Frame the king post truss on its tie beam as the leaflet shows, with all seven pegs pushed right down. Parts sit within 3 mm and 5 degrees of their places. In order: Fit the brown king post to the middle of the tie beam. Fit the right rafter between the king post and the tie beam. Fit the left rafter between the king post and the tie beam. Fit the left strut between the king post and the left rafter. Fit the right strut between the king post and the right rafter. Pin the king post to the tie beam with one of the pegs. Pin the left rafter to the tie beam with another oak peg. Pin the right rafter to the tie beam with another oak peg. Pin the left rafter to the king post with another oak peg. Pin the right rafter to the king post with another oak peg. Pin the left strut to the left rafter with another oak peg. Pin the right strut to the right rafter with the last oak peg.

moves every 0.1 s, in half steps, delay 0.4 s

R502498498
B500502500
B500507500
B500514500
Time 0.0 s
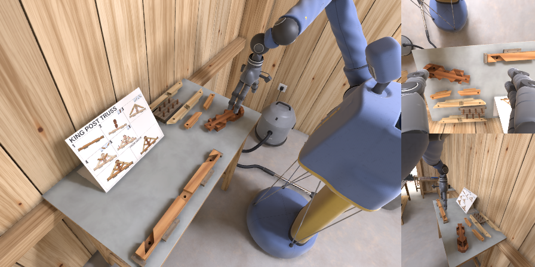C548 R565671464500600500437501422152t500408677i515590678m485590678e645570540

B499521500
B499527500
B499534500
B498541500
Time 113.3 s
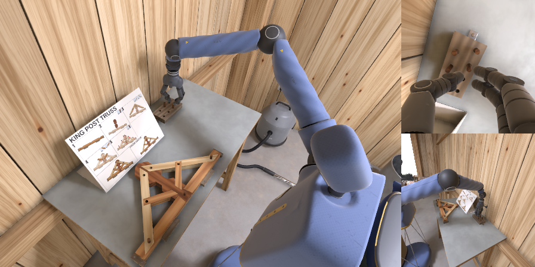C548 R479728517500600500598500480016t500480676i515519678m485518678e584614494

R500526498
R500530498t500503500i500496500m500497500
R500524496t500504500i500495500m500496500
R502514496t500504500
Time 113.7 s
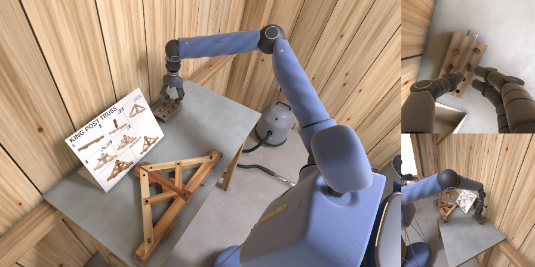C548 R479730517500600500598500480016t500480676i515519678m485518678e584614494

R502506496t500504500i500495500m500496500
R500500496t500504500i500495500m500496500
Rt500504500i500495500
Rt500499500i500500499m500496500
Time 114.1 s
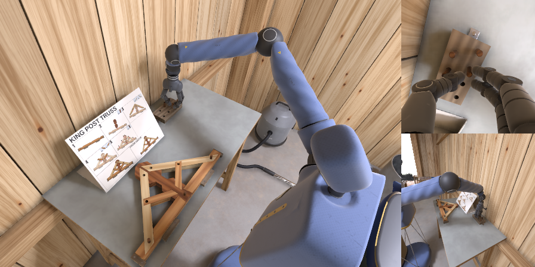C548 R479736517500600500598500480010t500483676i515516678m485516678e584617496

Rm500496501
hold
Rt500502500i500498500m500501500
Rt500506498i500496499m500499498
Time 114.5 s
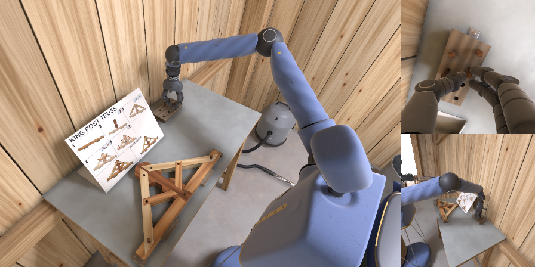C548 R479736517500600500598500480004t500486677i515513679m485512678e584618496

R502494496t500508497i500494498m500497497
R500484496t500508497i500493498
R500470496t500506498i500492497
R500446496
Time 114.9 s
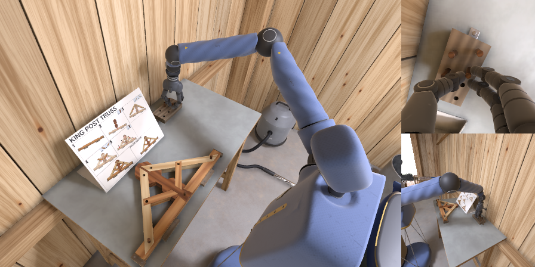C548 R479736517500600500598500480004t500484677i515514678m485509678e584618496

R499430488m500499500
R492424457e494462477
R485434422i500491497e490464475
R480456394e486476479
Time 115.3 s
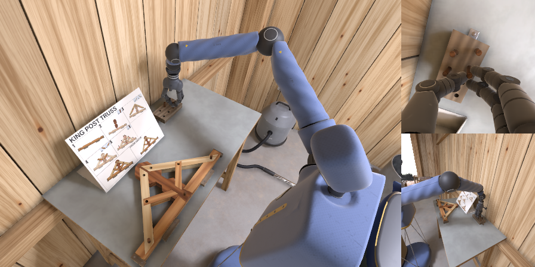C548 R479732517500600500598500480000t500488676i515513678m485506676e584616495

R478478379500500500500e480486482
R476492375e476492482
R476496377
R478496377500500502500
